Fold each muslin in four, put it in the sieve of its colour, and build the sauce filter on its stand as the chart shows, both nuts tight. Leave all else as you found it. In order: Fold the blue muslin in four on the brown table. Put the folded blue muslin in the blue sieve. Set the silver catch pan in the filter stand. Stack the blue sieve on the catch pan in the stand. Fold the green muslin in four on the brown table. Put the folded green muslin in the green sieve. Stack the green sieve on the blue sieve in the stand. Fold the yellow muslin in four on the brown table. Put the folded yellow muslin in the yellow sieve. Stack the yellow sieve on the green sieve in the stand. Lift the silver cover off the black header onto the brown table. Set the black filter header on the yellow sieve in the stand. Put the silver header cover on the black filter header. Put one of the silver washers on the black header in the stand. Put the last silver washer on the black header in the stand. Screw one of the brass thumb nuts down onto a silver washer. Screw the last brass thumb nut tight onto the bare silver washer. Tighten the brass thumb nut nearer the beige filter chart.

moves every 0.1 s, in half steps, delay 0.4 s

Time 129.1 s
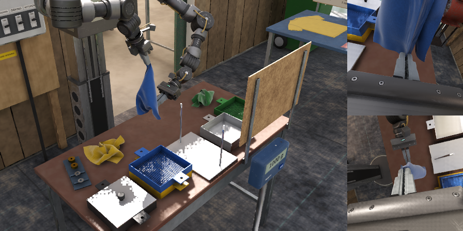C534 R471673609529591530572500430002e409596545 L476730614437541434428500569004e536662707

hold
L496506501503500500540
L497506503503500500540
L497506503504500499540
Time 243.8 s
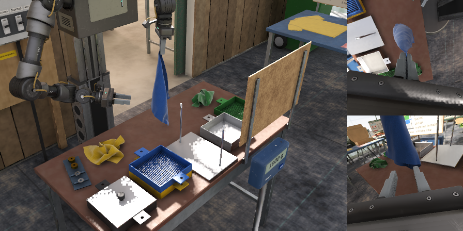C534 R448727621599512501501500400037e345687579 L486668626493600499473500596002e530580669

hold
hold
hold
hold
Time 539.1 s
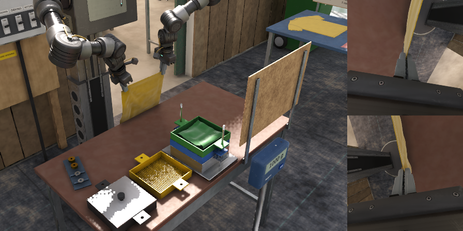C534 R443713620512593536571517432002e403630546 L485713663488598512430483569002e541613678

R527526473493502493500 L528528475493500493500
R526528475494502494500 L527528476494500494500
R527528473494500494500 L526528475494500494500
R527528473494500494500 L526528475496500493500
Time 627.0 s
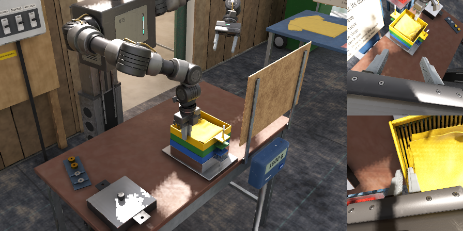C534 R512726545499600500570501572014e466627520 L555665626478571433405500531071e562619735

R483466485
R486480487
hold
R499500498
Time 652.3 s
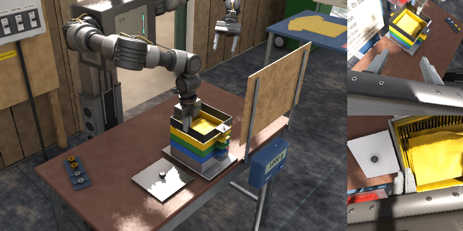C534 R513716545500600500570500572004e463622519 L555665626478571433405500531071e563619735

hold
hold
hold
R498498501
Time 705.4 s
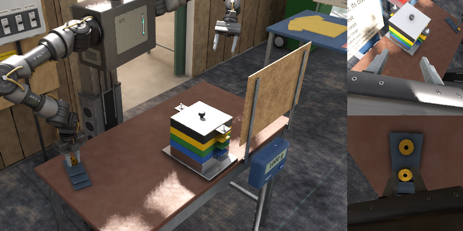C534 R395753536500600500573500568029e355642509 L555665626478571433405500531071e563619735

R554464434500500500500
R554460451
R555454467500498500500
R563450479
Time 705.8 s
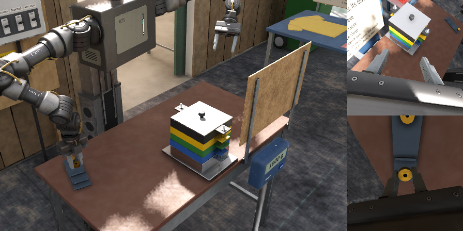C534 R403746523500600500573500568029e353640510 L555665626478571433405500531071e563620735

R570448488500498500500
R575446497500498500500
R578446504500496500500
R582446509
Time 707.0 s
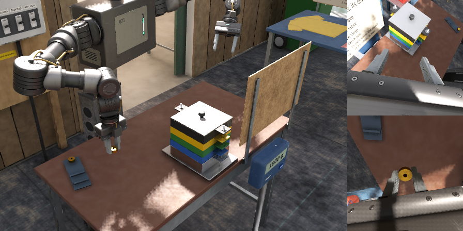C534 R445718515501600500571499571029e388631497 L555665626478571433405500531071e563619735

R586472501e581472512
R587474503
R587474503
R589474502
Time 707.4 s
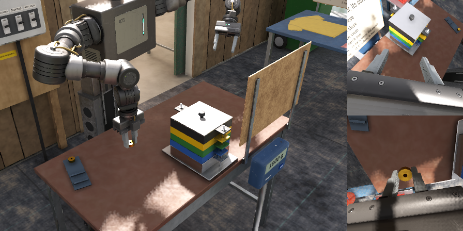C534 R461711516500600500570499571029e406621497 L555665626478571433405500531071e563619735

R588476505
R589478506e583472533
R589482509e582468538
R589482509e582474541
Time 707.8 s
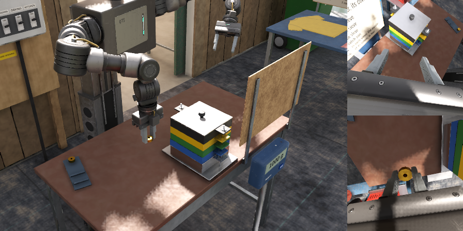C534 R478706516500600501570499571029e422616500 L555665626478571433405500531071e563619735

R585486514
R582488517
R581494519
R581494522
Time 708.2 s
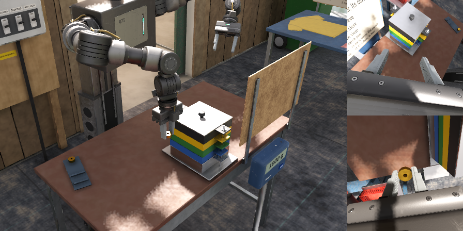C534 R496702518500600501570499571029e438612506 L555665626478571433405500531071e563619735

R580498528
R582498531
R583500535
R582502538
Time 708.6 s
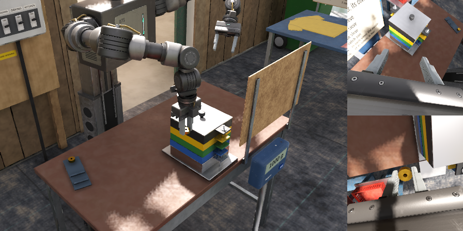C534 R512700521500600501570499571029e453610514 L555665626478571433405500531071e563619735

R578502543
R578502546
R575502553
R570506552
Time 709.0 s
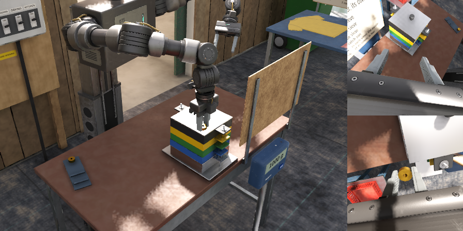C534 R529700527500600501570499571029e467612525 L555665626478571433405500531071e563619735

R550510541
R528514522
R509510506
R500504500
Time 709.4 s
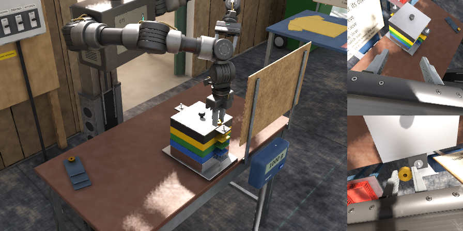C534 R544701537500600501570499571029e481616541 L555665626478571433405500531071e563619735

hold
hold
hold
hold
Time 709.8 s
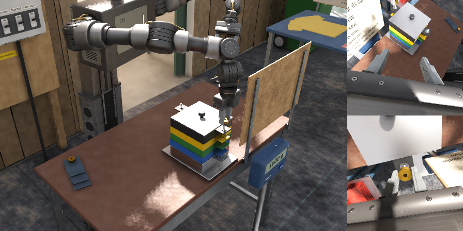C534 R549703541500600500570499571029e488621551 L555665626478571433405500531071e563619735

hold
R499502498
hold
R500504500
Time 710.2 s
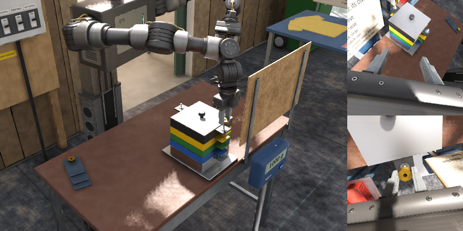C534 R549703541501600500570499571029e488621551 L555665626478571433405500531071e563619735

hold
R500504500
hold
R498504501
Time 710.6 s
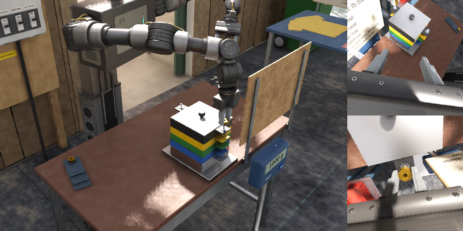C534 R549704541501600500570499571029e488621551 L555665626478571433405500531071e563619735

R500504500
hold
R500502500498498501500
R498502501
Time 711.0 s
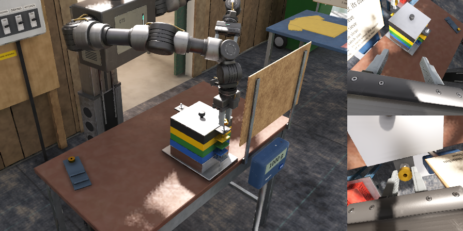C534 R549704541501600500570499571029e488621551 L555665626478571433405500531071e563619735

R498504501
hold
R499502498
R499504498
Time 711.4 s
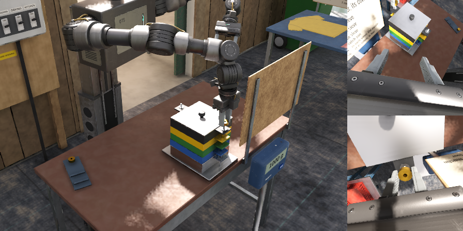C534 R549705541500600500570500572029e488622551 L555665626478571433405500531071e563619735

hold
R500504500
R500502500
R500504500
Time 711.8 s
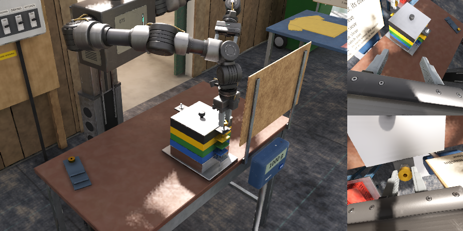C534 R549706541500600500570500572029e488622551 L555665626478571433405500531071e563619735

hold
R500504500
hold
R500502500
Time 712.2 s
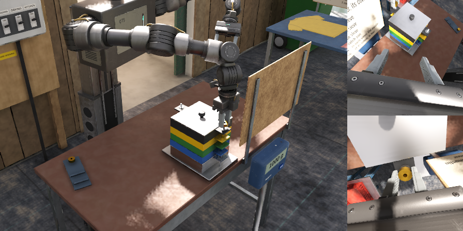C534 R549707541500600500570500572029e488623551 L555665626478571433405500531071e563619735

hold
hold
hold
R500502500
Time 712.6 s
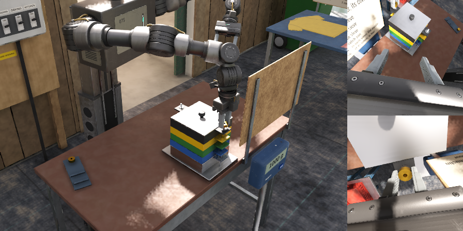C534 R549707541500600500570500572029e489623551 L555665626478571433405500531071e563619735

hold
R500502500
R500502500
hold
R500502500
R500502500
hold
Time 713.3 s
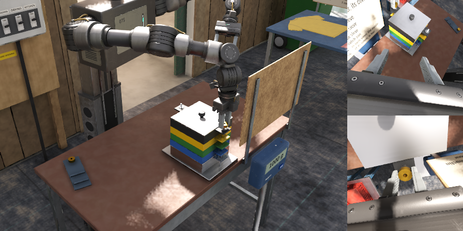C534 R549708541500600500570500572029e489624551 L555665626478571433405500531071e563619735

R500502500
hold
R500504500
hold
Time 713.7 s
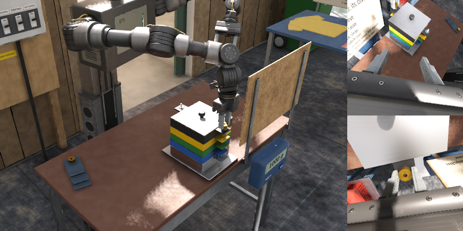C534 R549708541500600500570500572029e489624551 L555665626478571433405500531071e563619735

R501502502
R500500500
hold
hold
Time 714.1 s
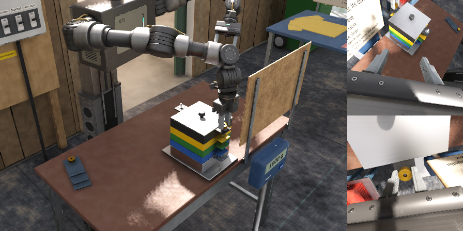C534 R549709541500600500570500572029e489624551 L555665626478571433405500531071e563619735

hold
hold
hold
hold
R501500502
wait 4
R501500502500508500500
R501500502500520500500
R501500502500530500500
R500500500500534500500
R500500500500534500500
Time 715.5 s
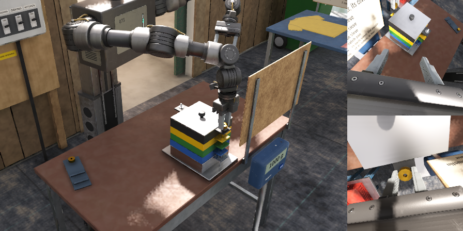C534 R549709541500600500570500572029e489624551 L555665626478571433405500531071e563619735

R500500500500534500500
R500500500500534500500
R500500500500534500500
R500500500500534500500
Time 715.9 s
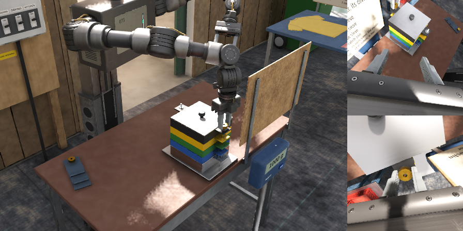C534 R549709541500600500582500557029e489626552 L555665626478571433405500531071e563619735

R500500500500536500500
R500500500500534500500
R500500500500534500500
R500500500499534498500
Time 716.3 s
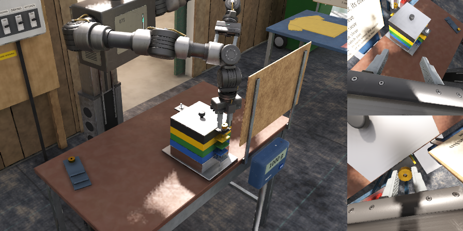C534 R549709541500600500593500536029e489627552 L555665626478571433405500531071e563619735

R500500500499534498500
R500500500500534500500
R500500500502534499500
R500500500500534500500
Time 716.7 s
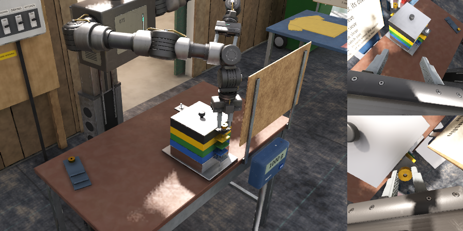C534 R549709541500600500599500514029e490629553 L555665626478571433405500531071e563619735

R501500502500534500500
R501500502500526500500
R501500502500514500500
hold
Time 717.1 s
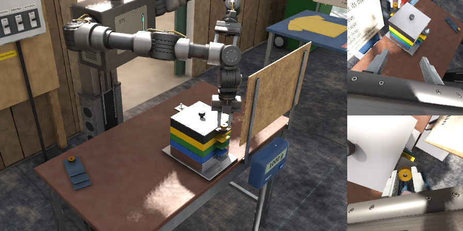C534 R549709541500600500600500490029e490630553 L555665626478571433405500531071e563619735

hold
R500500500502506499500
R500500500502534499500
R500500500500564500500
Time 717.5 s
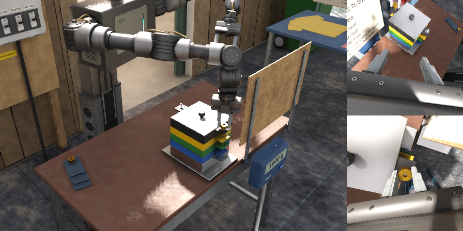C534 R549709541500600499597500475029e491631555 L555665626478571433405500531071e563619735

R502500499500582500500
R503500501500588500500
R503500501500590500500
R501498502500588500500
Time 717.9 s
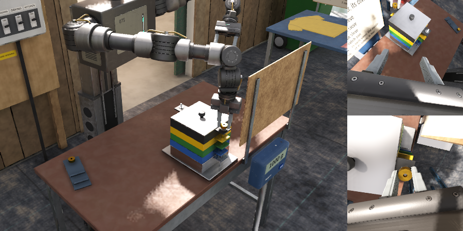C534 R549709541500600500592500462029e491631555 L555665626478571433405500531071e563619735

R501498502499588498500
R500498500499588498500
R500498500500588500500
R500498500500588500500
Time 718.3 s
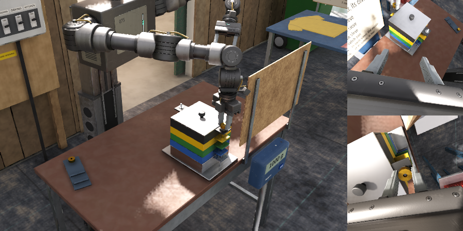C534 R549709541500600500555500416029e493634560 L555665626478571433405500531071e563619735

R503500501499588498500
R503500501499588498500
R503500501499588498500
R503500501500590500500
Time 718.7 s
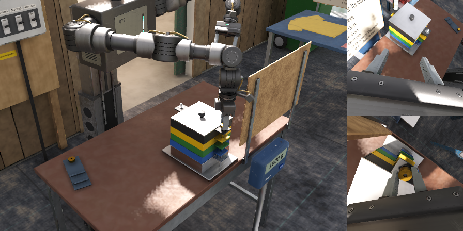C534 R549709541499600500498500400029e492633558 L555665626478571433405500531071e563619735

R503500501500582500500
R503500501499556498500
hold
hold
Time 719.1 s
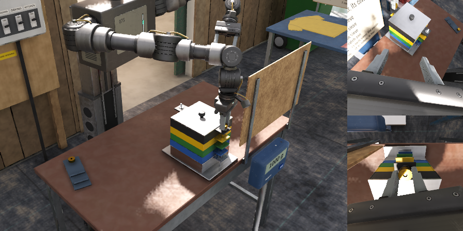C534 R549709541500600500442500419029e493633560 L555665626478571433405500531071e563619735

hold
hold
R500500500500500500516
hold
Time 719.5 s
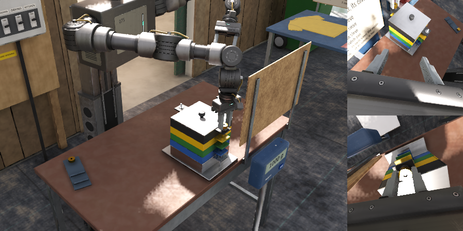C534 R549709540499600500419499442029e493634561 L554665626478571433405500531071e563619735

hold
hold
hold
hold
R500500500
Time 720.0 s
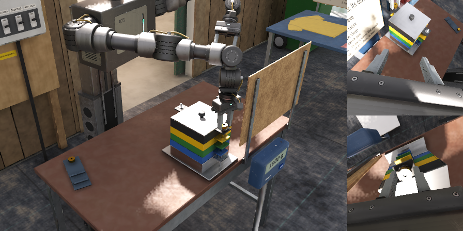C534 R549709541499600500418499442044e493634560 L555665626478571433405500531071e563619735

hold
hold
hold
hold
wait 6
